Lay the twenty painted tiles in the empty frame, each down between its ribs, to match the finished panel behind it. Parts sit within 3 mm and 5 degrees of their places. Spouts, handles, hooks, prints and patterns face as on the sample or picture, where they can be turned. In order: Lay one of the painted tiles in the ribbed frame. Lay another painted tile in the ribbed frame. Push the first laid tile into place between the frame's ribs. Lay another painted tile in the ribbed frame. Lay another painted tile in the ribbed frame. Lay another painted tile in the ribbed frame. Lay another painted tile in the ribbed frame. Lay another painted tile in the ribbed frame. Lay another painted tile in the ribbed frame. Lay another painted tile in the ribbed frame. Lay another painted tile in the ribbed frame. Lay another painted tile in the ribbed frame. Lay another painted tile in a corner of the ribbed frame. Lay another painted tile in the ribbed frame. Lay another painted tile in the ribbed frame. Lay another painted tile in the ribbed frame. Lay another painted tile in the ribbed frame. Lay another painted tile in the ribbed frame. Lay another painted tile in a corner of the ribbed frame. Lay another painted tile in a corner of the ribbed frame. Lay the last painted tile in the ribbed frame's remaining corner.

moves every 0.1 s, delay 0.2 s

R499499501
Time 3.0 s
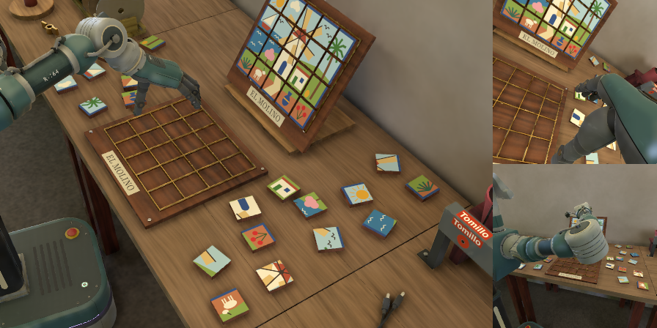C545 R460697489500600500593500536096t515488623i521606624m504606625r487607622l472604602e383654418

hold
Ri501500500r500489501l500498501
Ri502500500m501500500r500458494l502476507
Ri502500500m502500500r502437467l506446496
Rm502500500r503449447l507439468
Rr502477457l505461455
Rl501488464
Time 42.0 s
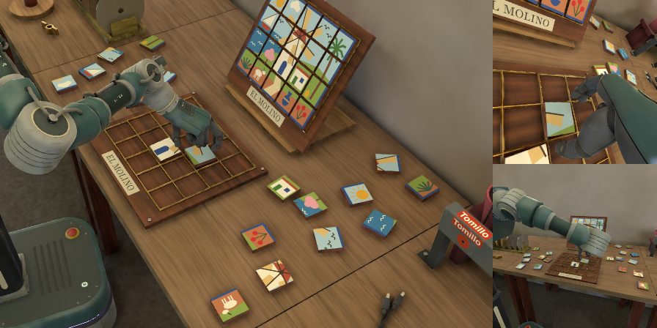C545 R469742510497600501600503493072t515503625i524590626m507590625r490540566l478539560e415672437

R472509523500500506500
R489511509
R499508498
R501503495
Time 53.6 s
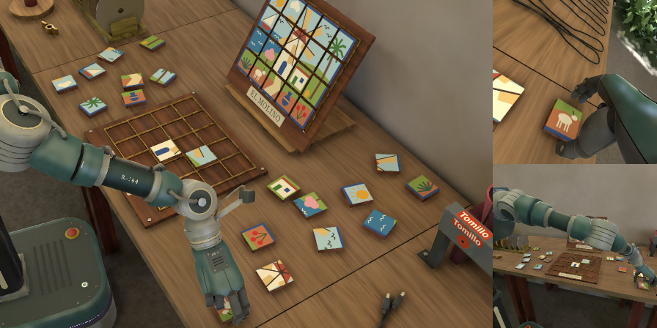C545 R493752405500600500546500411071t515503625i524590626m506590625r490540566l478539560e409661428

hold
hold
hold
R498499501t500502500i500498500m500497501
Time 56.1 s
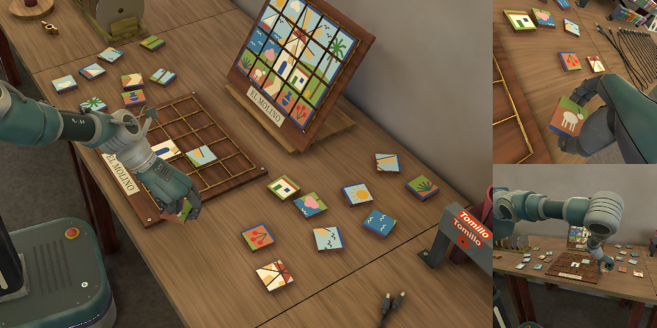C545 R462741461500600499596499472053t515512625i524579625m507579626r490541556l478541552e399639418

R465500559500475500500
R466500559500476500500
R466500559500476500500
R466500558500476500500e508527509
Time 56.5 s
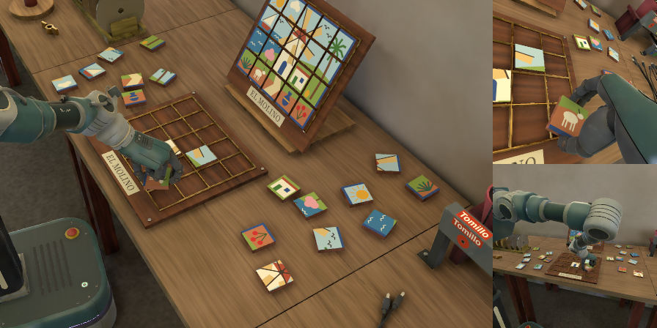C545 R449741485500600500600500506052t515512624i524579625m507579626r490543556l478542551e400647419

R467503556500476500500
R471507552500478500500
R477513540500483501500
R484515527500489501500
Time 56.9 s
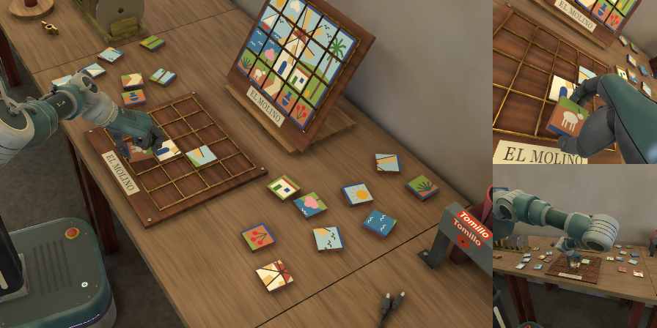C545 R436742507501600500592500538052t515512624i524579625m507579626r490543556l478542551e404660424

R491511513
R496504504501498500500
hold
hold
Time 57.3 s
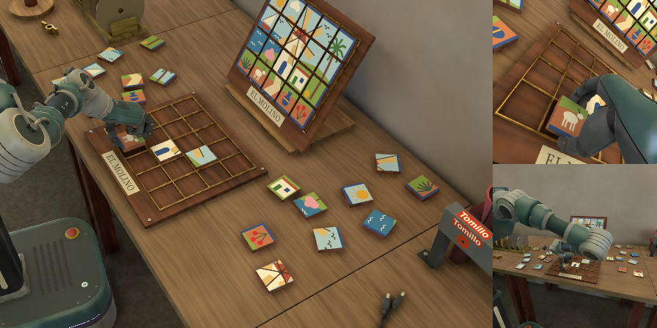C545 R431747517500600499586500550052t515512624i524579625m507579626r490543556l478542551e404667428

hold
R500505501
R501509501500499500500
R500510501
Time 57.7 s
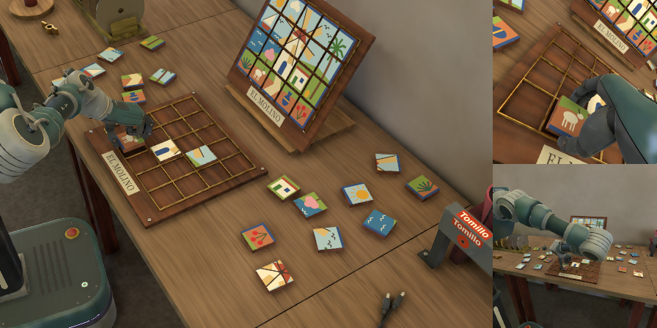C545 R431747517500600500586500551052t515512624i524579625m507579626r490543556l478542551e404667427

R500506500
R499503500
hold
hold
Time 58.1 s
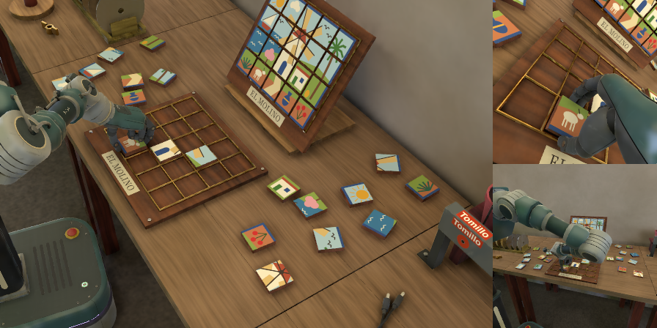C545 R431750517500600500586500552052t515512624i524579625m507579626r490543556l478542551e404669428

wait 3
R498500501
hold
hold
R499500500
hold
hold
R498501500499499500500t500507500i500497500m499496499
Rt499500500i500499500m500499500
R498502500500499500500t500499500i500501500m500501500
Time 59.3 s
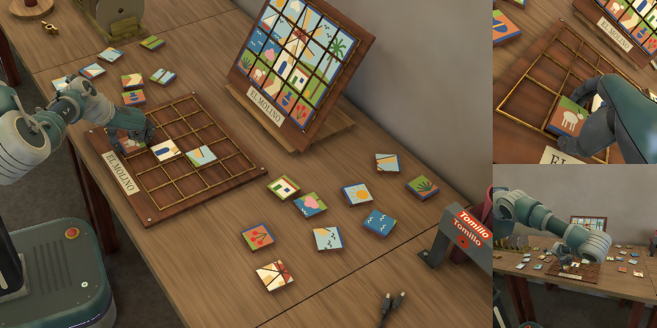C545 R431751517500600500585500552053t515512624i524579625m507580626r490543556l478542551e404669428

Rt500499500i500502500m500502500
R499501500t500498500i500503500m500503500
R499499500t500497500i500503500m500503500
R499494500t500491500i500510500m500510500r500498504l501498502
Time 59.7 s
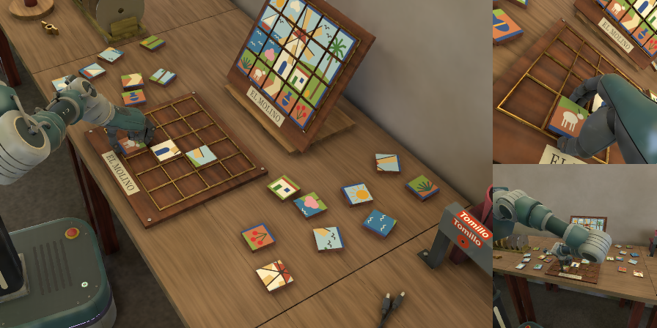C545 R431751517500600500585500553057t515510624i524582625m507582625r490543556l478542551e404669428

R498486502t500491500i500508500r500499504l501497503
R494480510500499499500t500496500m500505500r500498507l500499504
R489479521500498500500l500499503
R481484538500497500500t500502500r500500504
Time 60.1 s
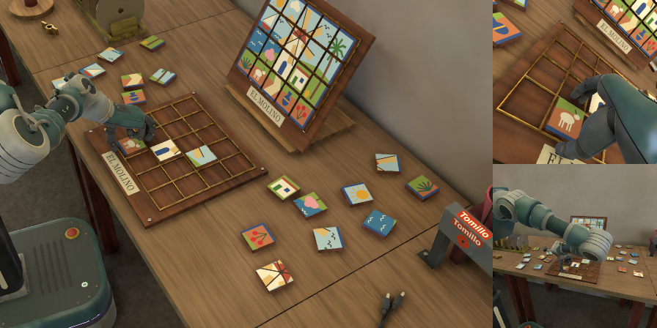C545 R430747517500600500585500553074t515501624i524590625m507591625r490541560l478539554e404667427

R475490550500496500500r500500502l501500502e511540532
R470495559500495500500r500500502l501500502
R469498562499495500500
R468500562499495500500r500500502l500500502
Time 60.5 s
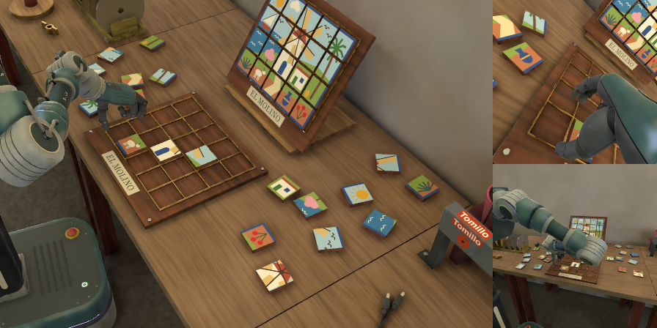C545 R422742535500600500582500557072t515503624i524590625m507590625r490541564l479539557e408682439

R468500562500495500500e502545562
R468500562500495500500l500500502e500538564
R469499562500495500500e497532566
R468500562500495500500e493527566
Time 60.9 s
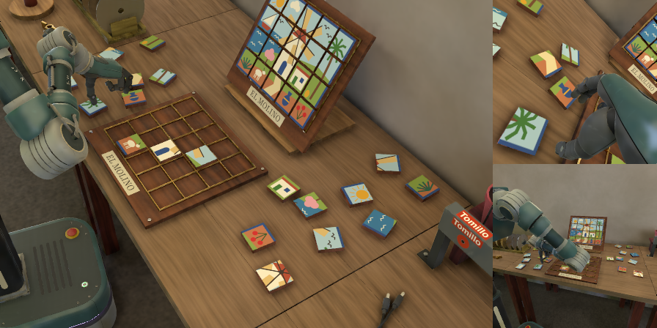C545 R410742560500600500578500563072t515503624i524590625m507590625r490541566l478539559e409701464

R469500561500495500500e491521565
R470503559501496500500e488515561
R472508554501496500500e487510554
R478513541500497500500
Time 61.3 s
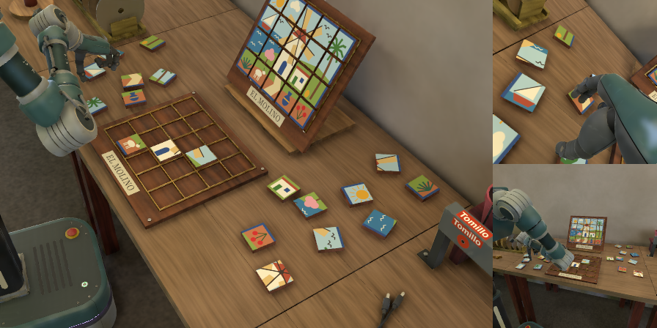C545 R398742585500600500573500568072t515503624i524590625m507590625r490541566l478539560e406710490

R485515528500498500500
R493511513
R497505505
hold
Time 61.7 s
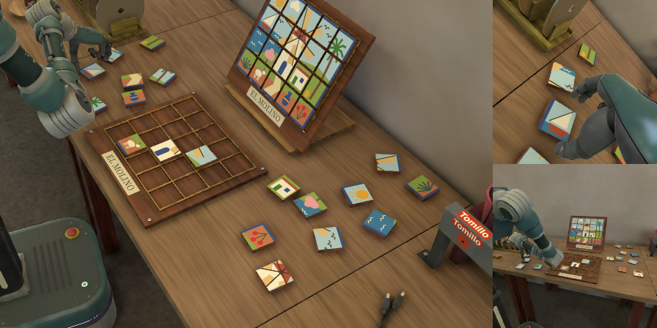C545 R392747598500600499571500570072t515503624i524590625m507590625r490541566l478539560e402712502

hold
hold
R499511500500501500500
R499521501500502500500
R499523500
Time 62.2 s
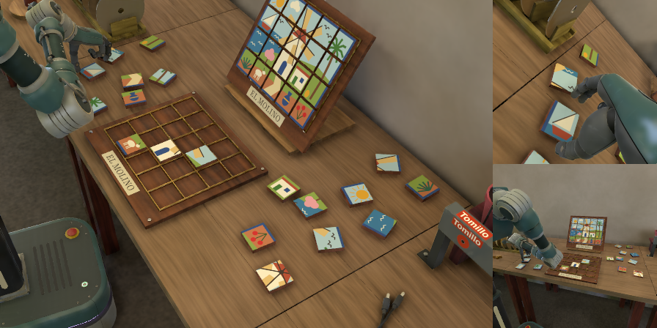C545 R392748598500600500572500570072t515503624i524590625m507590625r490541566l478539560e401712502

R499515501
R499508500
hold
hold
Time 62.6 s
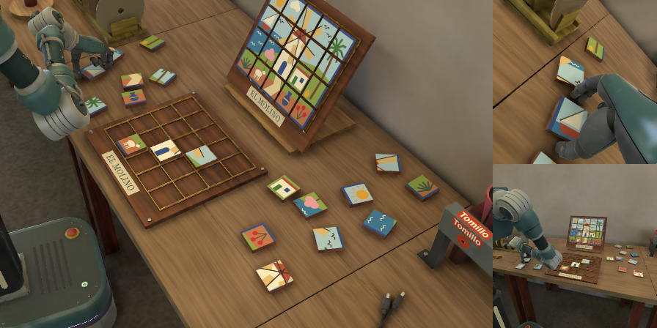C545 R392755598500600500573499569072t515503624i524590625m506589625r490541566l478539560e399713501

R498501500t500503500i500497500m500497501
R498498500t500509500i500492500m500491501
Rt500512500i500488500m500488500
R499499500t500506500i500494500m500493500
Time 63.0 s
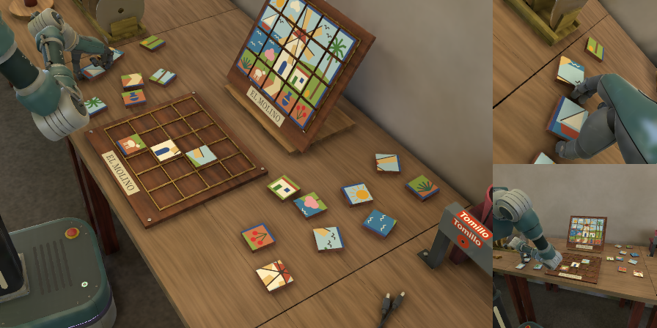C545 R392755598501600500573499569066t515506624i524587625m506587626r490541566l478539560e399713501

Rt500505500i499498500m500499499r500500499l501500499
R499498500t500510499i499498500m500497499r500500497l501500497
R499490500t501513499i499495500m500495499
R500481499r500500497l501500497e507496503
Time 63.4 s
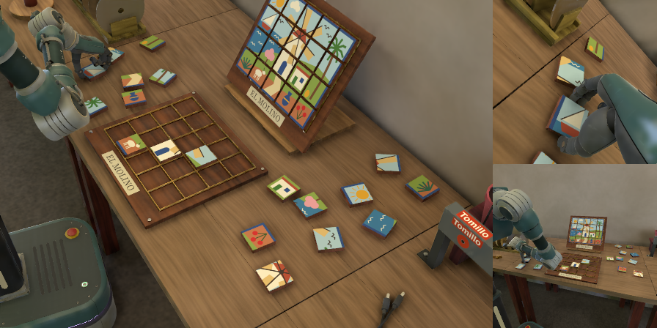C545 R392754598500600500573500569054t515512624i524582626m506582625r490541565l479539559e399713501

R507473494500501500500t501513499i500492499m500492499r500500497l501501497
R516472485500502500500
R530477473500503500500r500500497l500500498
R541485463500504500500r500500497l500500498e522488462
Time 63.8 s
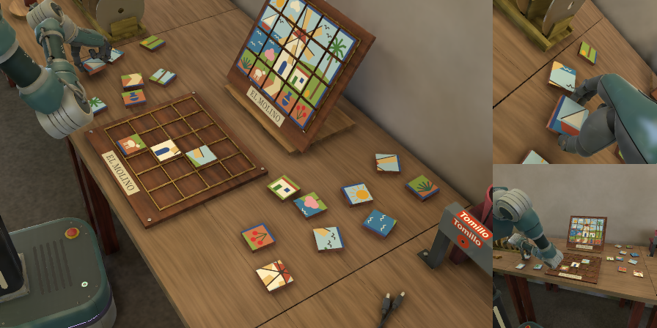C545 R395745595500600500574500568053t515513624i524580625m506581625r490541562l479540555e403712500

R549493457500505500500e522484453
R551497456500506499500r500501497l500501498e520481450
R551500455500506499500e516479449
R550500455500506500500e513477450
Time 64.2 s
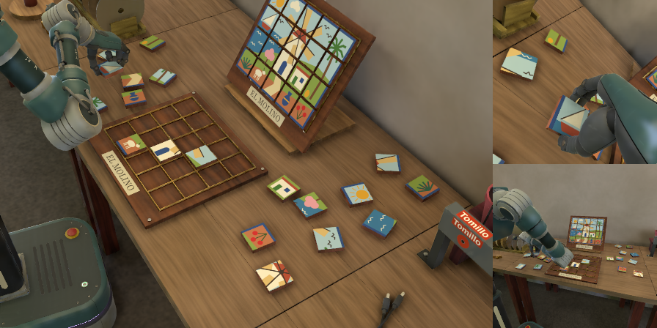C545 R413741579500600500578500563053t515513625i524580625m507581625r490541559l479540553e411706483

R550499455500506500500e511474452
R550500456500506500500r500501499l500501499e508472455
R549503458500506499500e505473460
R545507461499505499500
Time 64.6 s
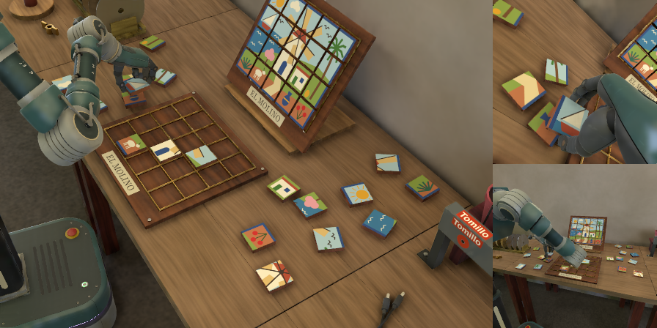C545 R434742561500600500583500556053t515513625i524580625m507581625r490542557l478541551e415696463

R534511470499504499500
R522513480500503500500
R509510491
hold
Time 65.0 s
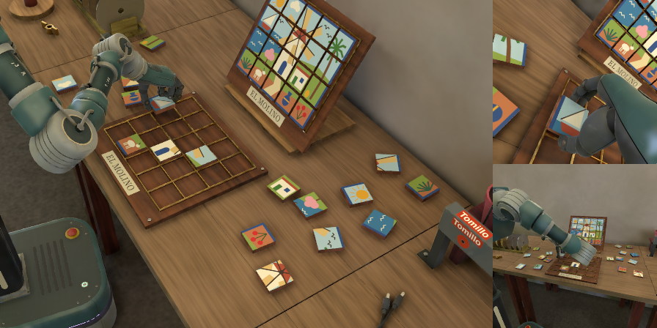C545 R448746548500600500586500551053t515513625i524580625m507581625r490542556l478541551e415689453

hold
R499499501
hold
R499502501
R499507501500499500500
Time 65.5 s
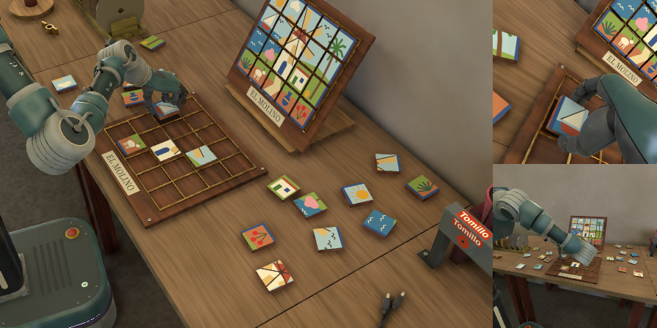C545 R449747547500600500586500551053t515513625i524580625m507581625r490542556l478541551e415689452

R498510501500498500500
R499509501
R498505501
hold
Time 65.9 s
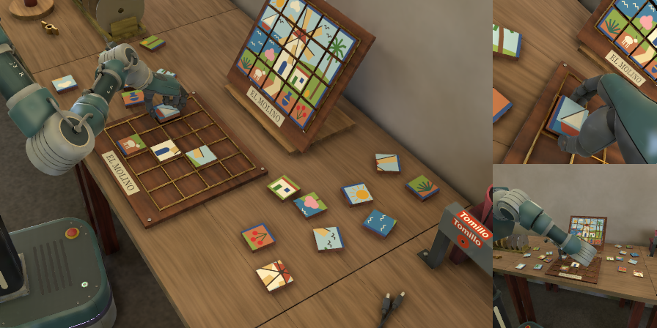C545 R449750547500600500585500552053t515513625i524580625m507581625r490542556l478541551e414690453

R499500500
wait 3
R499500500t500510499i500495500m499495499r500501499
R499501501500501500500t500504500i500498500m500498500r500501500
Rt500499500i500501500m500501500r500499500
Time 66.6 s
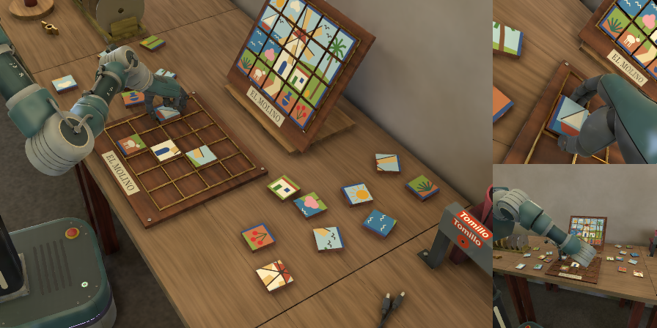C545 R450751547500600500585500552053t515513625i524580625m506581625r490542556l478541551e414690453

R499500501t500499500i500501500m500501500r500499500
Rt500498500i500502500m500502500
R499498501t500498500i500502500m500502500
R499493501t500494500i500505500m500506500r500500502l500499501
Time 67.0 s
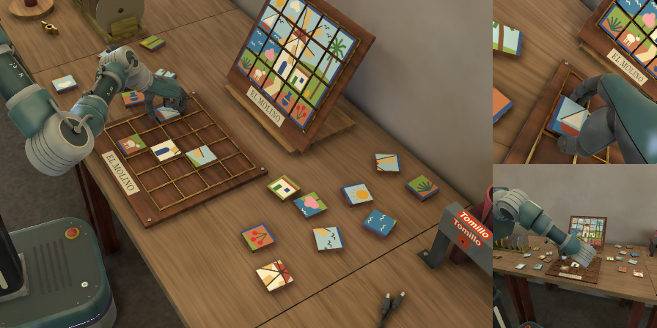C545 R450751547500600500586500552056t515511625i524582625m506583625r490542556l478541551e414690453

R498486502t500491500i500507500m500507500r500499504l501498503
R496480509500499500500t500494500l500498505
R492479520500498500500r500499506
R487483536500496500500l500500502e512508528
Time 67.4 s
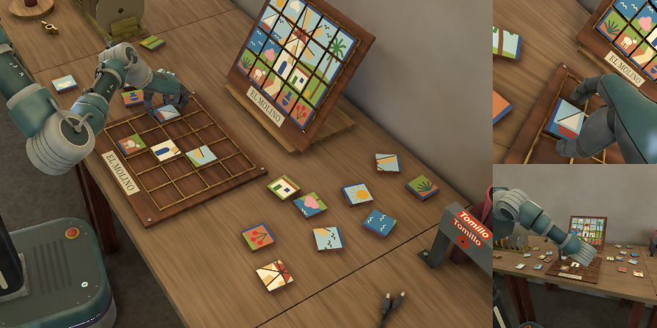C545 R449747548500600500585500552071t515503625i524589626m506589625r491541560l479539554e415690453

R482489549499494500500r500500504l500501503e512514540
R480495557499493500500e510517549
R479498560500493500500r500500502l501500502e507517553
R479499560500493500500t500501500i499500500l501499502e505514554
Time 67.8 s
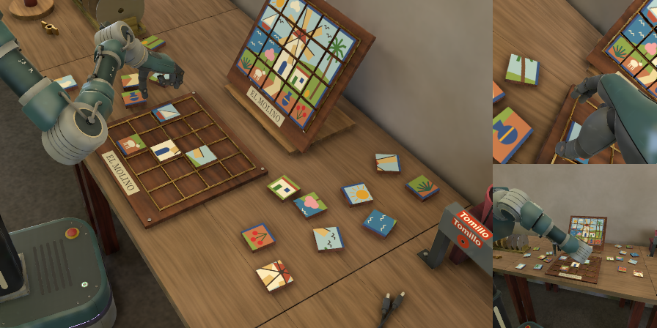C545 R444742566500600500582500558072t515503625i524590625m506590625r491541565l478540558e419695468

R479499560500493499500e502511555
R479500560500494500500e500508556
R478500560501494500500e498505556
R479499560501493500500
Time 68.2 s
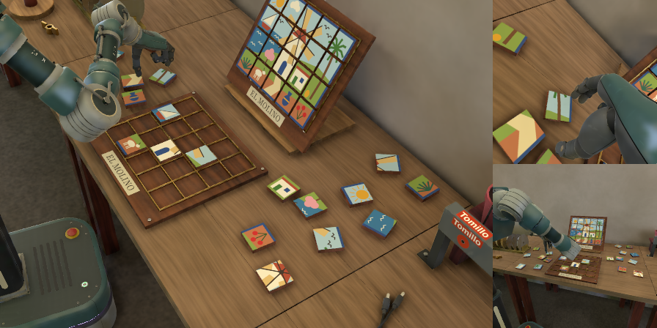C545 R436742590500600499576500565071t515504625i523590625m506590625r491540566l479539559e421700491

R479500560500493500500
R480503557500493500500
R481507552501494500500
R485512539501496499500e491496535
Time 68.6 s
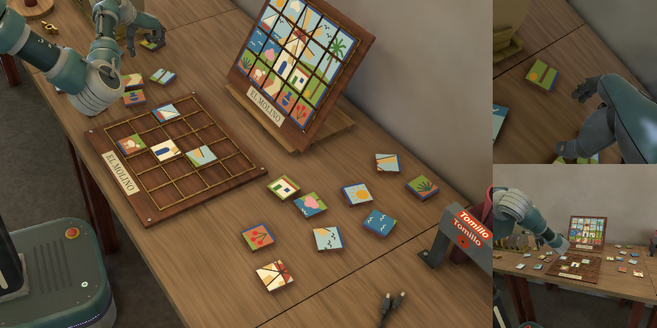C545 R428742613500600499569501572071t515504625i523590625m506590625r491540566l479539559e418700513

R490514527501497499500e496493524
R495510513e501494512
R498504504
hold
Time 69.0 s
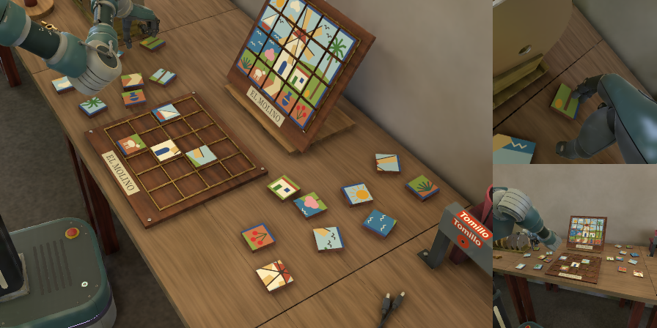C545 R424747626500600500566500575071t515504625i523590625m506590625r491540566l479539559e416698524

hold
hold
R500498498497500503500
R500498497495500505500e508490506
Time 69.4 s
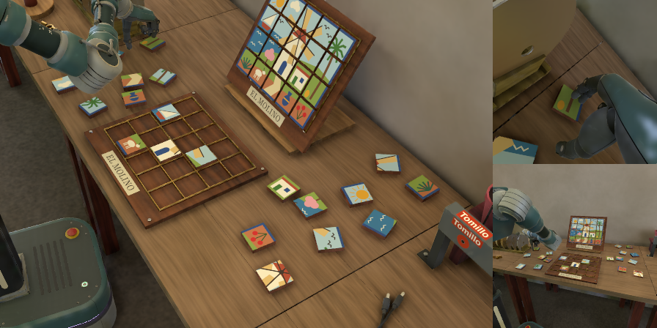C545 R424747626500600500566500575071t515504625i523590625m506590625r491540566l479539559e416698524

R500502496493500506500
R500508496494500505500e508489507
R499511497496500503500e506492505
R500511498498500501500e506494503
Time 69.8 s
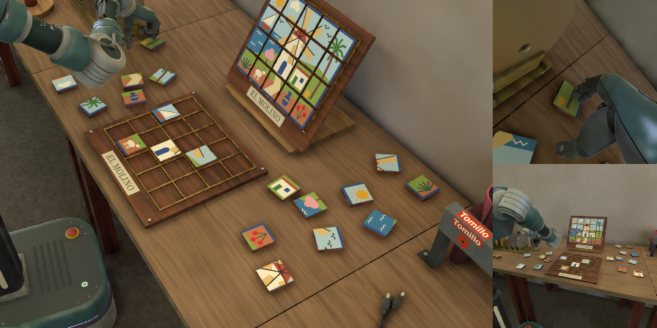C545 R425748624493599492566510575071t515504625i523590625m506590625r491540566l479539559e419694526

R499507496e505496499
R499502492e507496494
R500502486e507499488
R500502483e507501484
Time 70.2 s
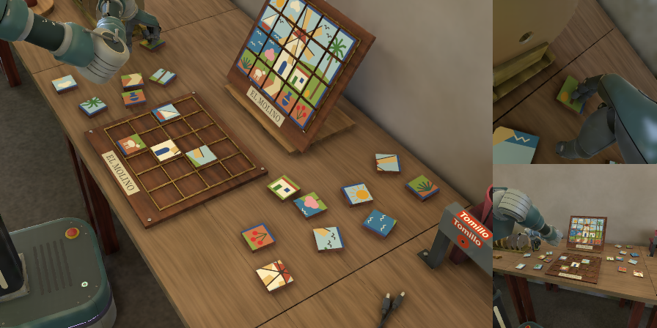C545 R425751622493599491565512575071t515504625i523590625m507590625r491540566l479539559e421692525

R500502484
R500500487
R499495492m499499501
R500489498500500500500
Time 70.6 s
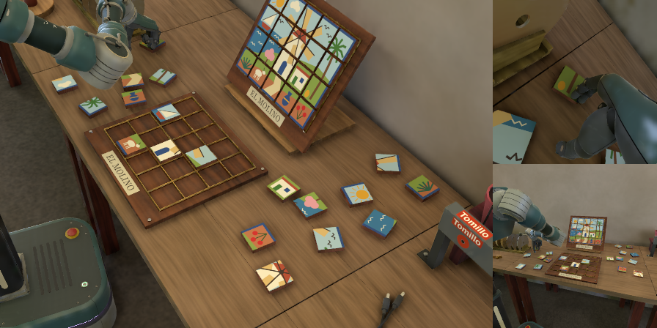C545 R425751617492599491565512575071t515504625i523590625m507591625r491540566l479539559e423692520

R505486509503500498500
R511490519505500496500
R514496524506500495500
R514501523506500494500
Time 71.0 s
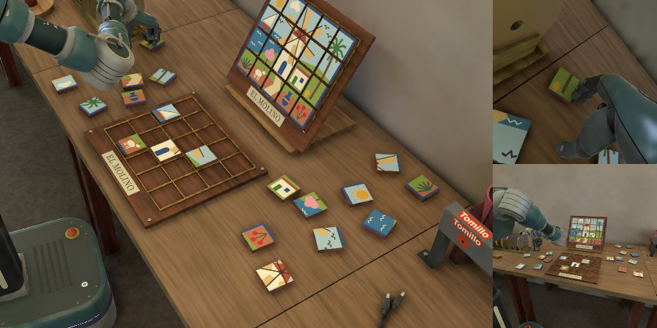C545 R427747619495600494566508575071t515504625i523590625m506590626r491540566l479539559e424691521

R509502515m500500499
R503501506
hold
hold
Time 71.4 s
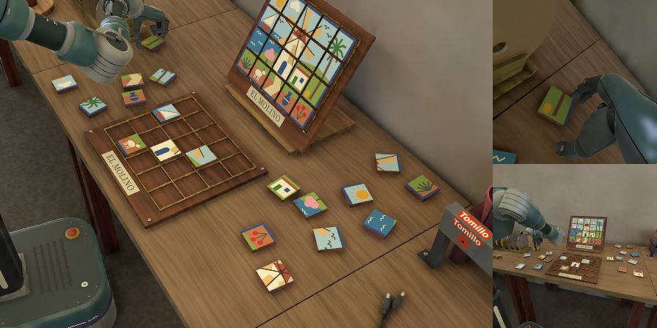C545 R432747626500600499566501575071t515504625i523590625m506589625r491540566l479539559e423691525

hold
R492498498498500502500
R486498495495500504500
R482502494494500506500
R483508494494500505500e498499506
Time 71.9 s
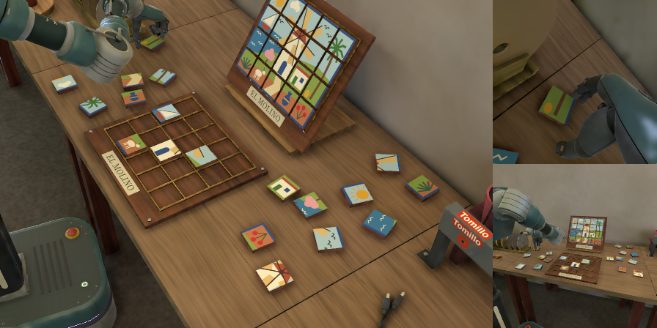C545 R429747625497600497566504575071t515504625i523590625m506590625r491540566l479539559e423691525

R489512496496500504500e499498505
R495511498498500501500e501497504
R499507496e502499499
R499503493
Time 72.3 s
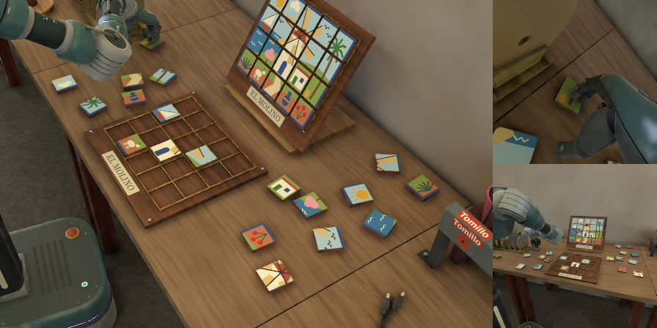C545 R425750623492599491565512575071t515504625i523590625m506590625r491540566l479539559e422690526

R500502487m501501501
R501501483
R501501483
R501501487
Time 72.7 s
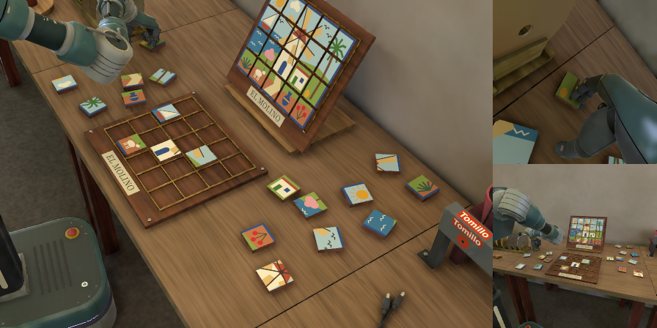C545 R425751620493599492565511575071t515504625i523590625m507591625r491540566l479539559e424691523

R499495493
R500489498m499499500
R505486509502500498500
R511490518505500496500
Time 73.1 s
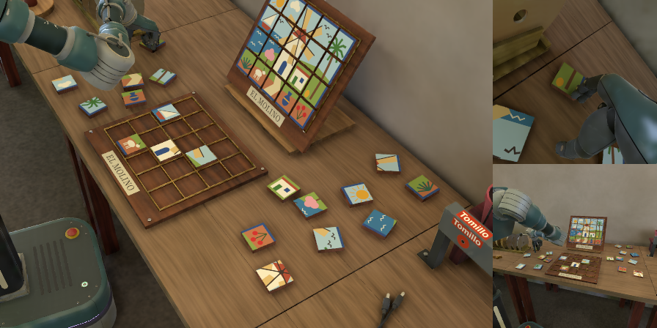C545 R425749616492599491565512575071t515504625i523590625m507591626r491540566l479539559e425691519

R514496524506500494500
R514501523506500494500
R509502516e498497509
Re501497503
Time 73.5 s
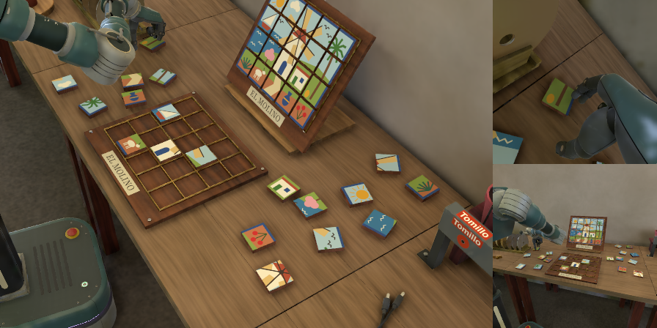C545 R431747624499600498566502575071t515504625i523590625m506590625r491540566l479539559e424690524

hold
hold
hold
R499500492
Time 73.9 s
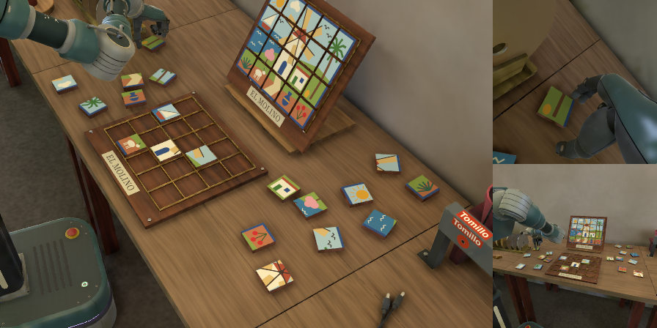C545 R432747626500600500566500575071t515504625i523590625m506590625r491540566l479539559e424689525

R498500483
R494500470501500500500
R490499467501499500500
R485500489
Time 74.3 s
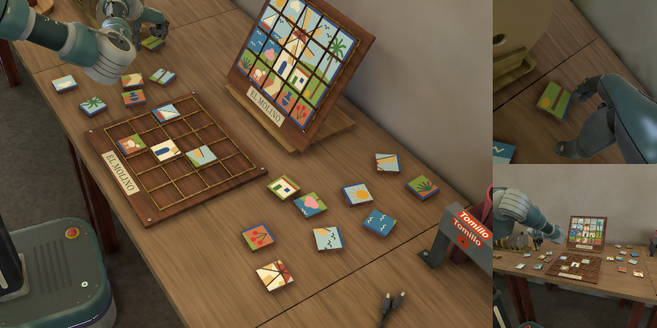C545 R431747620500600500566500575071t515504625i523590625m506590625r491540566l479539559e426691519

R483500519e493499521
R485500533499499500500
R491500526
R495500511
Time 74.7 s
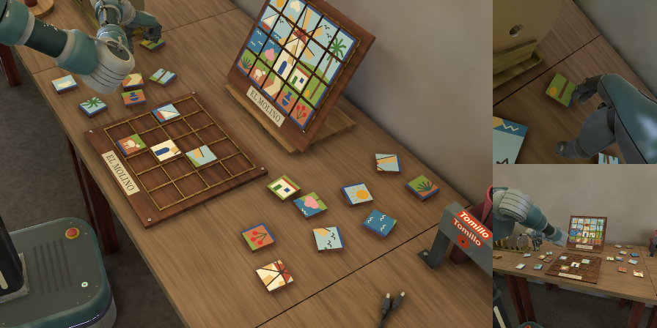C545 R426747622500600500565500576071t515504625i523590625m506590625r491540566l479539559e424691521

hold
R499499499
hold
hold
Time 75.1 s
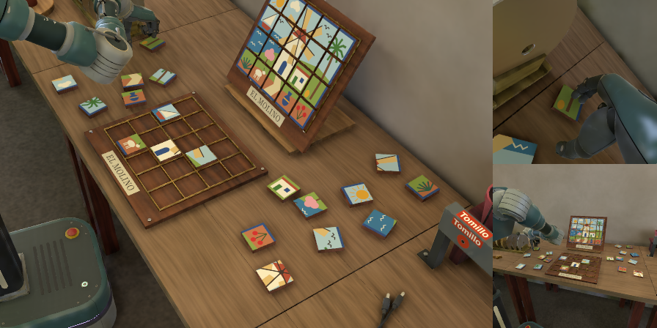C545 R425747625500600500565500576071t515504625i523590625m506590625r491540566l479539559e423691524

R500498499498500502500
R500498497495500504500
R501502496493500506500
R500508496494500505500
R500511498496500503500
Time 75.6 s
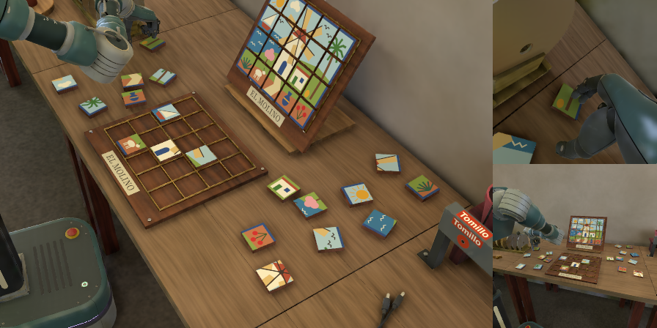C545 R425747624496600496565506576071t515504625i523590625m506590625r491540566l479539559e423690525

R499511498
R499507496
R500503492500500500500
R500502486
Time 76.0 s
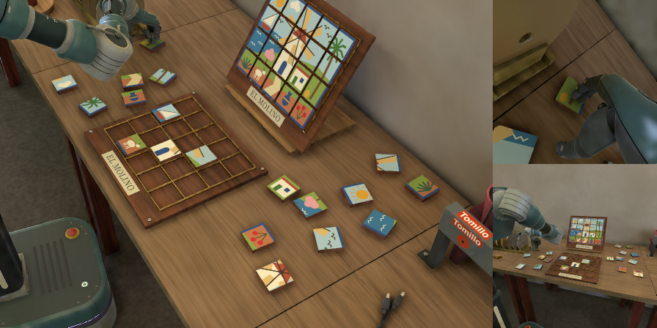C545 R425751623493599491564512576071t515504625i523590625m506590625r491540566l479539559e423691526

R501502482
R500502483
R500501487
R499495493e506496494
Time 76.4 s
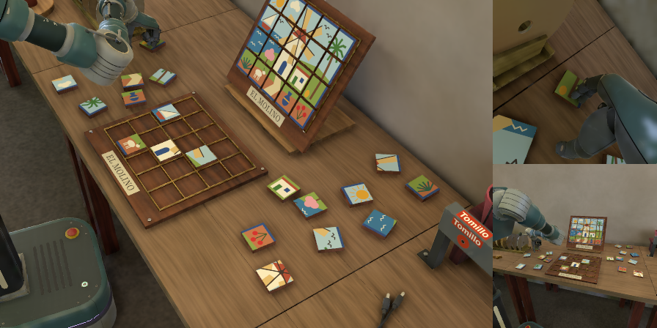C545 R425751618493599491564511576071t515504625i523590625m506590625r491540566l479539559e424692520

R500489498500500500500
R505486509502500498500
R511490518505500496500
R514496525506500495500
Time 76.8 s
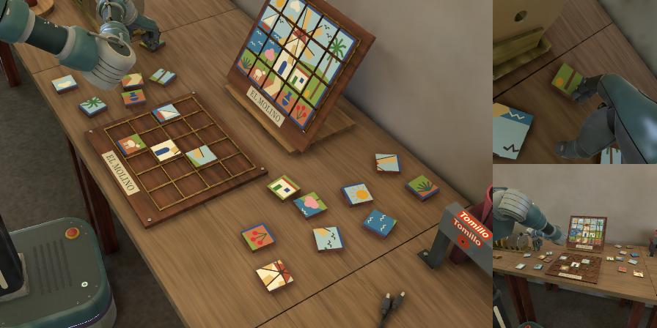C545 R426748616493599492564511576071t515504625i523590625m506590625r491540566l479539559e426690519

R513501524506500494500
R508502516504500496500
hold
hold
